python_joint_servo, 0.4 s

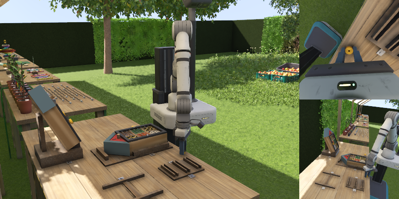R joints 24 34 125 -1 21 -71, 442 -172 17, -1 0 -100, 74 -68 -1, 25. Torso joints 496. Base. Camera 1554 -736 594, -91 33 -25, 35 94 -2
arm.servo_j([0.421, 0.601, 2.188, -0.012, 0.362, -1.237])
arm.gripper.move(0.025)
torso.move(0.496)
base.move(0.000, 0.000, 0.000)

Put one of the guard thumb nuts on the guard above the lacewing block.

arm.servo_j([0.426, 0.558, 2.196, -0.011, 0.396, -1.252])
arm.gripper.move(0.000)
